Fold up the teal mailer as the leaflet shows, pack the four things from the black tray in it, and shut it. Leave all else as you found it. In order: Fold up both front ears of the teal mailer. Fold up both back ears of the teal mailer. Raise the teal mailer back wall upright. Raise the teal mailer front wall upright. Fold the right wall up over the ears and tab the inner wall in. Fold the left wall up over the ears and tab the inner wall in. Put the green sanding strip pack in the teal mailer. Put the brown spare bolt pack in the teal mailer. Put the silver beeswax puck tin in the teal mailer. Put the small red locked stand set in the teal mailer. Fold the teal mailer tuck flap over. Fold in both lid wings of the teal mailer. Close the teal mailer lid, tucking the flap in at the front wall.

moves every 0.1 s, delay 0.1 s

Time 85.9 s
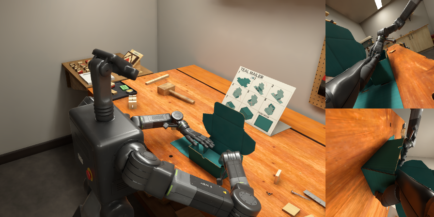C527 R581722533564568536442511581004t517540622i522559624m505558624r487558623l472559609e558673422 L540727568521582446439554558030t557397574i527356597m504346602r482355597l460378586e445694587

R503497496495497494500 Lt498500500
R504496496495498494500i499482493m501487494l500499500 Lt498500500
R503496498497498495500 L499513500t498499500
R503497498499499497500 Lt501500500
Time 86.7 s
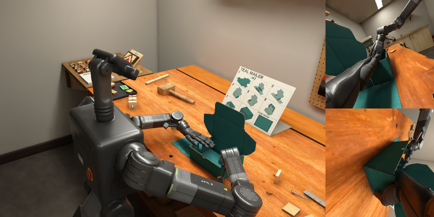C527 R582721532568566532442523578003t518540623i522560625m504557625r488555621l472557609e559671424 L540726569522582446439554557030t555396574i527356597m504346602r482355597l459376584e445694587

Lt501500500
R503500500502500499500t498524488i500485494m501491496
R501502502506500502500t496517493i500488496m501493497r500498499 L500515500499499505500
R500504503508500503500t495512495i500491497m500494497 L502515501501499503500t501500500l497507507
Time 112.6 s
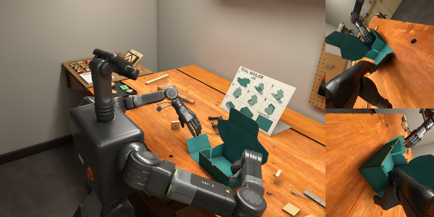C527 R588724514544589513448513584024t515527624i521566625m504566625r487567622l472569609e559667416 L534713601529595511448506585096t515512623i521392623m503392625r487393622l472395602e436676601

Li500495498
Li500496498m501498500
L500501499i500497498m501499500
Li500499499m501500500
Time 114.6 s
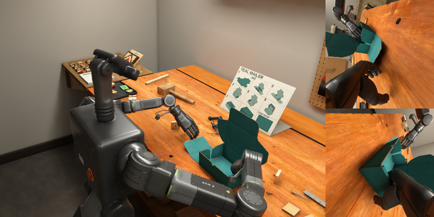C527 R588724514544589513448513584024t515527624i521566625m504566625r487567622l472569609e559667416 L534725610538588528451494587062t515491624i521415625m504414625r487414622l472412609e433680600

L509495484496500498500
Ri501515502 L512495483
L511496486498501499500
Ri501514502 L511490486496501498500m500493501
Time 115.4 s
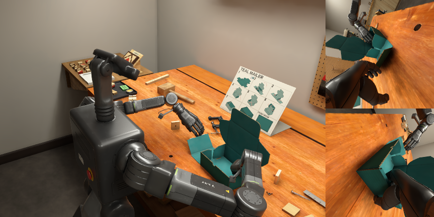C527 R588724514544589513448513584026t515527624i521570626m504566625r487567622l472569609e559667416 L541716601545588515451510586062t515492624i521415625m504415626r487414622l472412609e436681599

Ri502509501 L508479485489501494500
Ri502508501 L508483484489501495500m500498500
Ri502507501 L508483484489500494500m500499499
Ri502506501 L509486482489500495500m500500499
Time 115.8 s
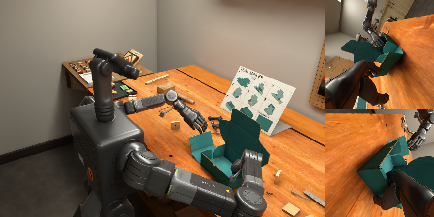C527 R588724514544589513448513584026t515527624i521570626m504566625r487567622l472569609e559666416 L544708595553585502453527584064t515492624i521415625m504411625r487414622l472412609e437681598

L510488481489500494500m501500500
Ri502505501 L510490479489500494500m501500500
Ri502505501 L511491477489500494500m500500501
Ri502504501 L515493469487500494500m500501501
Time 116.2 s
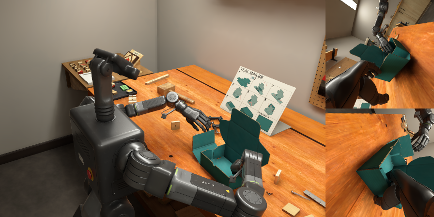C527 R588724514544589514448513584026t515527624i521569626m504566625r487567622l472569609e559666416 L548704588559580490456543579063t515492624i521416625m505413625r487414622l472412609e438685596

Ri502504501 L520496460486500492500
Ri502504501 L523503455486500493500i500498500m500502500e514522480
Ri502503501 L523508455488500494500
L522514457490500495500i500498500
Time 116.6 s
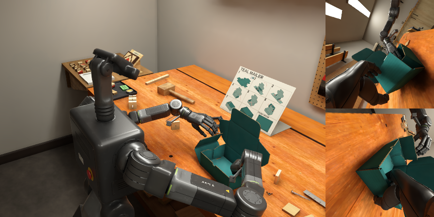C527 R588724515544589514448513584025t515527624i521568626m504566625r487567622l472569609e559666416 L557703573567571477461560570062t515492624i521415625m504414626r487414622l472412609e442692590

L520518461493500496500
Ri502503500 L514515472501500500500
Ri502502500 L508509482509500504500
L504504489514499507500
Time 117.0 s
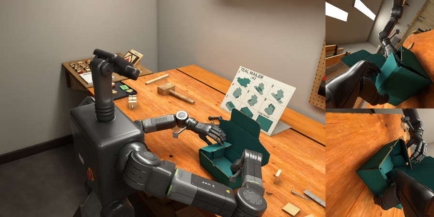C527 R588724515544589514448513584025t515527624i521569626m504566625r487567622l472569609e559667416 L564708560569567473463565566064t515492624i521412625m504414626r487414622l472412609e448699582

Ri501501500 L503504490515500508500i500503501
Ri501500500 L502505491516500508500e509479514
L502506493517500509500i500504501
Ri501500501 L502507495519500509500i501504500
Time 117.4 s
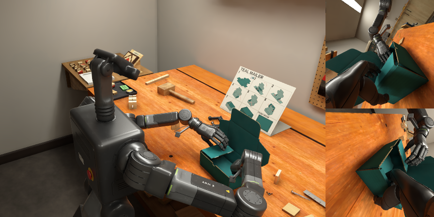C527 R588724515544589514448513584025t515527624i521568625m504566625r487567622l472569609e559667416 L565711557560580490456543578063t515492624i520413626m504414626r487414622l472412609e452691587

L502507495518500509500i501504500
Ri501499501 L501505496512500506500
hold
hold
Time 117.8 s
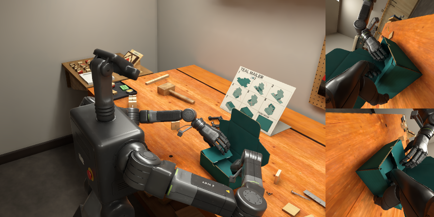C527 R588724515544589514448513584025t515527624i521568626m504566625r487567622l472569609e559667416 L566713556552585503453526584062t515492624i521416626m504414626r487414622l472412609e456686589

Ri501499500 Li500501499
Li500500499
Ri501499500 L501501498503500500500t500495500i500499500m500506500r500506500l500506500
L504503495508501499500t500489500m500511500r500511500l500512500
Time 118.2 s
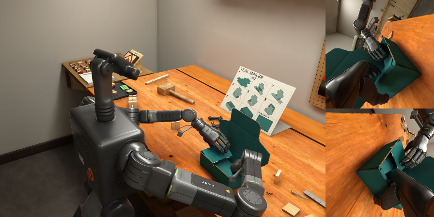C527 R588724515544589514448513584025t515527624i521567626m504566625r487567622l472569609e559667416 L566714556552585504452525584061t515491624i521416625m504415626r487415622l472414609e456685589

L505505493512501498500t500488500m500512500r500512500l500511500
L503506495513500496500t500496500i500506500m500499500r500503500l500501500
Ri501499500 L500507498513499495500t500498500
Ri501499500 L498507499513499494500t501492499i500509499m500499499r500501500l500501500
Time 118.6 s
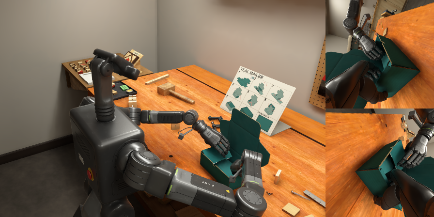C527 R588724515544589514448513584024t515527624i521567626m504566625r487567622l472569609e559667416 L567715555555582515453515587050t515485625i521417625m504422626r487424622l472422609e458685589

L498507500512499494500t501490499m500503499
L498507501512499494500t501490498i500506499m500505499r500504500l500504500
L497508502512500495500t502489498i500507500m500504500r500504500l500503500
Rt500500501 L497508502512500496500t502489498i500507500m500504500l500503500
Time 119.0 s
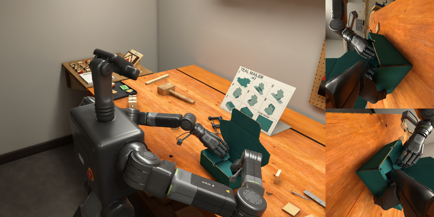C527 R588724515544589514448513584024t515527624i521566625m504566625r487567622l472569609e559667416 L567718556560574529453503588041t514479624i521423625m504424625r487426622l472424609e456686589

L497509503512500498500t503489499i500507500m500504500r500503500l500503500
L497509503512500499500t502490498i500507499m500504499r500503500l500504500
L497509504511500500500t502489498i500507499m500505499r500504500l500504500
Rt501501500 L497507504509500502500t502490498i500508499m500505500r500504500l500504500
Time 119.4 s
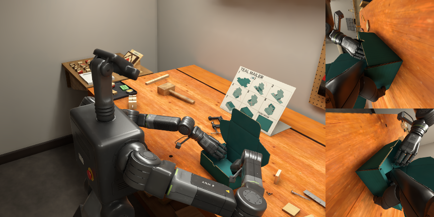C527 R588724515544589514448513584025t515527625i521567626m504566625r487567622l472569609e559667416 L565721558562567542453489588024t515469622i521431624m504430624r487431622l472429609e455688588

L498507504507500503500t501495499i500505499r500503500l500503500
L500509503t501499501i500504500r500503500l500503500
L501511503t500503501i500502500
Ri501498499 L501513503t500504501m500499500r500502500
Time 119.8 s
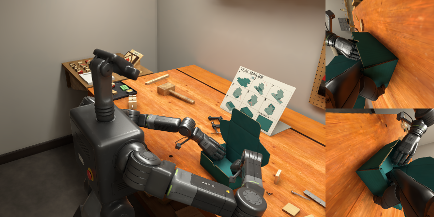C527 R588724515544589514448513584024t515527625i521567626m504566625r487567622l472569609e559667416 L565722559560566545454483587020t516468623i520433624m504433624r487435622l472433609e456687588

L501513504t500505501i501500501
hold
Lt500503500
Ri501500501 Li500500499m500499501
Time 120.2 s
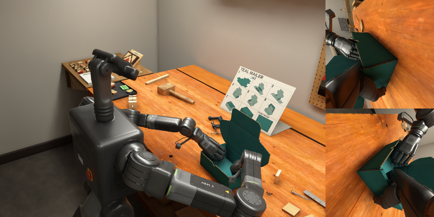C527 R588725514544589513448513584023t515527625i521565624m504566625r487567622l472569609e559667417 L565723559559568544454483587027t515473624i521431626m504432625r487436622l472433609e457687588

Lt500502500
hold
Ri501501501 Lt500498500i500502500
R501508498 L501508504501500497500t501486497i500508499m500504499
R501510498 L500506504500500497500t503473491i499515496m500508497
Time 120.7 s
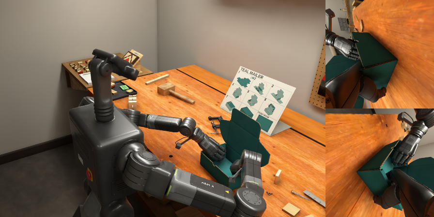C527 R587724514544589514448513584023t515527625i521565625m504566625r487567622l472569609e559667416 L565723559559568544454483587025t515471623i521432625m504432625r487436622l472433609e457687588

Ri501502501 L500504504499500496500t503473490i499516495m500508497
Rt500500499i501503501 L499502504498499495500t502476490i499517494m500507497r500502500l501502500
Rt499500499i501504501 L499501504496500494500t502475490i500516495m500505499r500503500l501504500
L498500504496501495500t502474489i500516495m500505499r500503500l500504500
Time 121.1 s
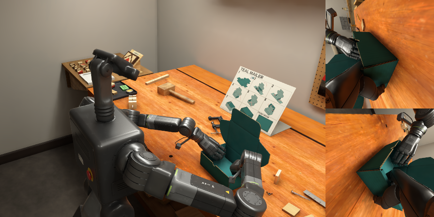C527 R587725514544589514448512584023t515527624i521564625m504566625r487567622l472569609e559667416 L565723559559568544452486587011t516465622i520438624m504439622r487437622l472434609e456687588

Ri501505501 L498500504497502495500t503472487i500516494m500505499r500503500l500504500
L498499505t503470486i499518494m500507498r500503500l500503500
Ri501505501 Lt503469485i499519493r500503500l500503500
Ri501505502 Lt503469485m500508498r500503500
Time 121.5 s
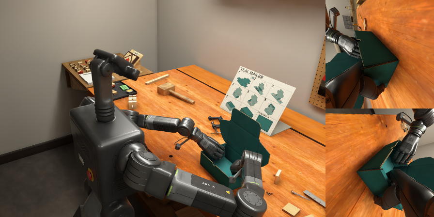C527 R588725514543589514448512584023t515527624i521565625m504566625r487567622l472569609e559667416 L565722559560568543451489586009t516464623i521439624m504441623r487441622l472439609e454688588

Ri501505502 Lt503469484i499519492m500508497l500502500
Ri501506502
R501510498i501506502
hold
Ri501507502
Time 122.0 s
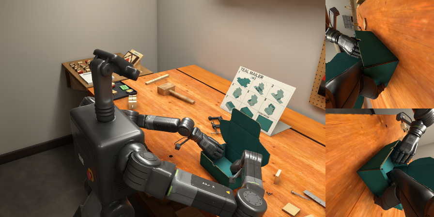C527 R587725514543589514448512584023t515527624i521565625m504566625r487567622l472569609e559667416 L565722559560568543451489586008t516463623i523440625m504441624r487443622l472441609e454688588

L498500505499504497500
L497500506500504498500
Ri501508502 L497499507502504499500
L497498507504503499500
L497497506505503500500t502470485i497519492m501509496
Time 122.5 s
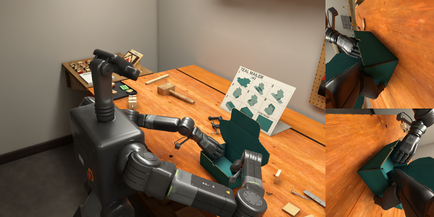C527 R587724514543589514448512584024t515527624i521567625m504566625r487567622l472569609e559667416 L564722560559567545451485586007t517462622i523439625m504441624r487443622l472441609e455687589

L498496505507503501500
L499496505506503501500
L499495504t501473486i500520492
hold
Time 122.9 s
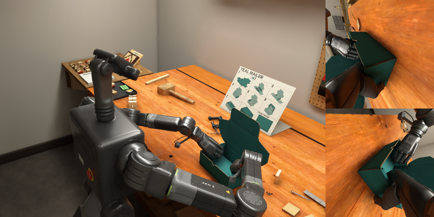C527 R587724515543589514448512584025t515527624i521568625m504566625r487567622l472569609e559667416 L564722561557566549453477585005t517460622i520439625m505441624r487443622l472441609e456686589

hold
Ri502504502
hold
hold
R501509496i502504501 L501500501496502496500t499477489i498517494
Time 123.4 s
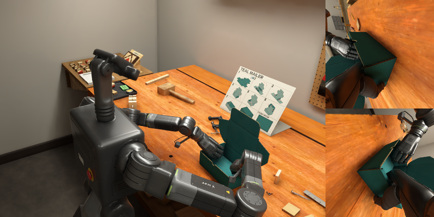C527 R587724515543589515447512584024t515527624i521567626m504566625r487567622l472569609e559667416 L564722561557566549453477585005t517460622i522439625m505442624r487443622l472441609e456686589

R501508496 L502503500493502495500t498485494i499513496m500506497
R501507497 L502503499495502496500t497489496i499510497m500505498
Ri501502500 L502505500501501499500t497490496i500507497m500503498
L503507500502502499500t497492497i499505498m500501499
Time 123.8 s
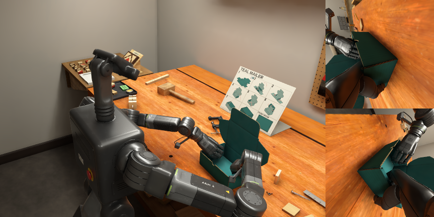C527 R588724515544589514448512584025t515527624i521568626m504566625r487567622l472569609e559667416 L564723560558567546453482586006t516463623i521441625m505443623r487443622l472441609e456687588

L504510500500502498500t497494498i500504499
Ri501501500 L504511500t497495498i500503499
L504513500t500493498m500498501
R501507498 L505513500t501493498
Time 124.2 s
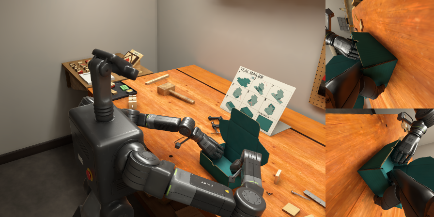C527 R587724514544589513448513584024t515527624i521567625m504566625r487567622l472569609e559667417 L564723560559567545454483587008t515466623i521442624m505443623r487443622l472441609e456687588

L504514501i500502499
Ri501501501
Lt501494499i500501500
hold
hold
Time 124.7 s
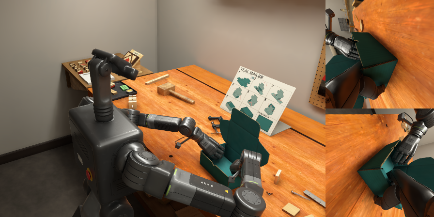C527 R587724514544589513448513584024t515527624i521567626m504566625r487567622l472569609e559667417 L565723560559568544454483587010t515466624i521442624m505441624r487443622l472441609e456686588

Rt500499500i501502500m500501500r500501500 L501507501502500499500t500497499i500501500
L499501500501500500500t500500499i500500499
L500500501502500498500t500501500i500499500m500499500r500499500l500499500
L501498502502500496500t501501500i500498500m500498500r500498500l500498500
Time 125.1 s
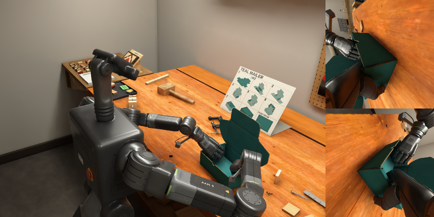C527 R587724514544589514448513584025t515527624i521567625m504567625r487568622l472569609e559667416 L564723559558569543455482588012t515468624i521440624m505441624r487443622l472441609e456686589

L500489502501500497500t500502500i500498500m500497500r500497500l500497500
Ri501502501 L499479501499500500500t500502500i500498500m500496500r500496500l500496500
L498474500496499505500t500504500i500498499m500496500r500496500l500496500
L497478499493498511500t500503500
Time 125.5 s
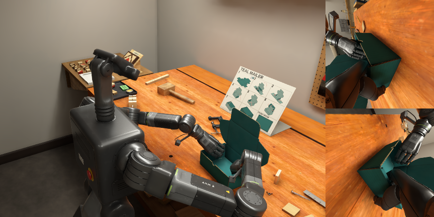C527 R588724514543589514448513584026t515527624i521567625m504567625r487568622l472569609e559667416 L564718560559568543455483588018t515470624i521436625m505438624r487439622l472438609e456685590

L496482499489497515500
R501505497 L496485499488497517500
R500494496498501500500i500502501 L496486500487497517500i500504499
R498482496498502502500 L496487500487497517500
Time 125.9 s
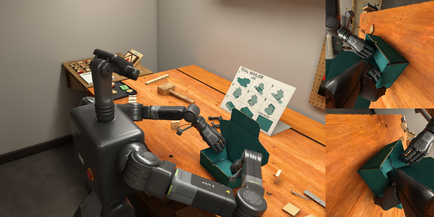C527 R588724514543589513448513584026t515527624i522569626m504567625r487568622l472569609e559666416 L562712559540586532455488588023t515472624i521433625m505436624r487437622l472436609e462678590

R495468496499504506500 L495487501487498517500i500505499
R493460496500506510500i500498499 L494485503487498517500t500498500
R494462493499507514500 L493485505487498517500
R496468492498506517500 L493486508487498517500
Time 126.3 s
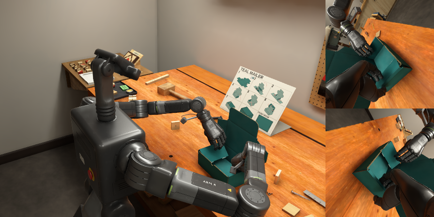C527 R586713512535593509452510587026t515527624i521568626m504567625r487568622l472569609e560663415 L560708559522596518454494589022t515473624i521437624m505436624r487437622l472436609e467674589

R499477490496504519500 L493490509488498516500t500498499
R501484490496503519500e504492509 L494492508489498514500i500499500
R502489491496502518500 L495497506493499510500i500498501
R501493492497502515500 L497500503496499505500t500501500
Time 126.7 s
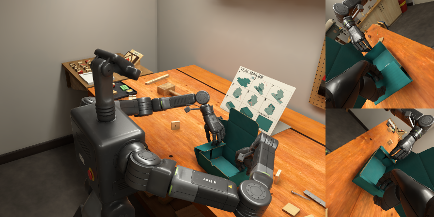C527 R585705508512599503455503589026t515527624i521567625m504567625r487568622l472569609e561659416 L557705562503600502453499588019t516471623i521438624m505436624r487437622l472436609e471670588

R500497494498501510500
R499500497 L498501500
R499501499499500501500
hold
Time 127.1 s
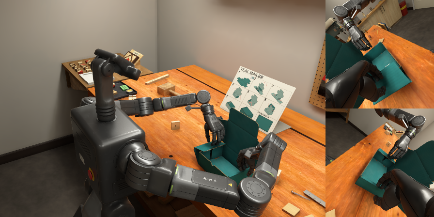C527 R585705506500600500456500590026t515527624i521567625m504567625r487568622l472569609e562659419 L557705562500600500452500588021t515472623i521437624m505436624r487437622l472436609e472670587

hold
R499499500500500500500 Li500499500
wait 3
R497499500 L498499500
hold
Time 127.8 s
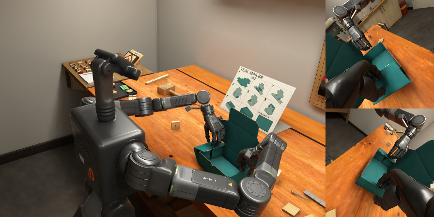C527 R586705506500600500456500590026t515527624i521567625m504567625r487568622l472569609e562659419 L557705562500600500452500588021t515472623i521436624m505436624r487437622l472436609e472670587

hold
hold
R497498504501498495500t500501500i500499500m500499500r500499500
R495499508503496489500t501503500i499498500
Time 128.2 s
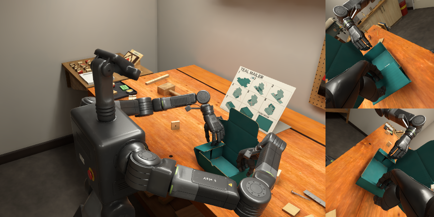C527 R585705506500600500456500590026t515527624i521567625m504567625r487568622l472569609e562659419 L556705562500600500452500588021t515472623i521436624m505436624r487437622l472436609e472670587

R494503510504496484500t500501500i500499500 L498498501
R494508510504497482500t501504500i500498500m500499500
R496512510504498482500t500499500i500501500
R498516510503498482500
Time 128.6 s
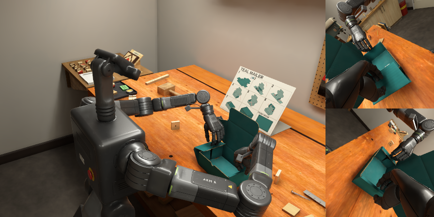C527 R584707510521598506452505588021t515530624i521566625m504566625r487567622l472569609e561659416 L556705562500600500452500588021t515472623i521436624m505436624r487437622l472436609e472670587

R502522509502498484500i500501500
R505527509501499485500m500501500e499507503
R506531507501499489500
R505530505501499492500
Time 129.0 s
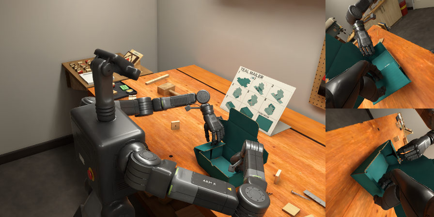C527 R586716514540591509452512587024t515528624i521567625m504566625r487567622l472569609e560662416 L556705562500600500452500588021t515472623i521436624m505436624r487437622l472436609e472670587

R503526502
R500519501
R500510501 Li500501500
R499505500
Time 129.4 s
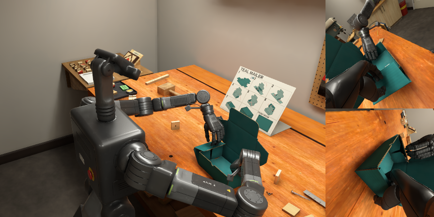C527 R588725515544589511452514587023t515528624i521565625m504567625r487567622l472569609e560666417 L556705562500600500452500588021t515472623i521436624m505436624r487437622l472436609e472670587

Ri500502501
R500505498i500503501 L500500500
Rt501504500i500501501m500499500 Li500499500
R500504498t501508498i500499500m500498499r500495500l500495500
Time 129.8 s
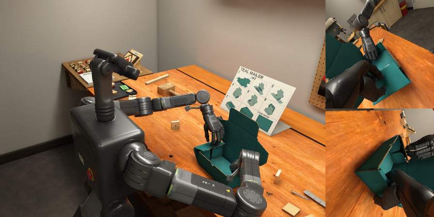C527 R587725515544589511452513587022t515528624i521563624m504567625r487567622l472569609e559667417 L556705562500600500452500588020t515472623i521437624m505436624r487437622l472436609e472670587

Rt501509498
Rt500505499m500498500r500495500l501495500 L499494501t500507501i500490501m500493501r500490500l500489500
Rt500502500 L497486504500500499500t500513501i499482501m500486501r500483500l501486500
Rt500501500i501501501m500500501 L495481508498499496500t500518501i500479501m500483501r500484500l500480500
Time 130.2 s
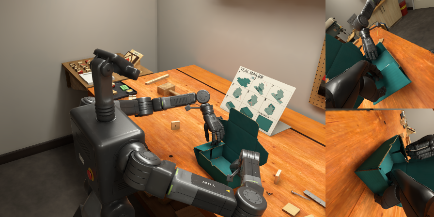C527 R587725515544589511452513587017t516532623i520562624m504565624r487562622l472564609e559667417 L556704562500600500452500588028t515475624i521432625m505432624r487432622l472430610e472670587

Rt500499500i501502501 L495484510496498492500t500514500i500486500m500486500r500487500l501488500e485500513
Rm500501500 L496490509494497488500i500494500r500491500
Rt500498500 L497496508492497485500i500499500l500496500
Ri500503501m500501500 L498498507491496483500
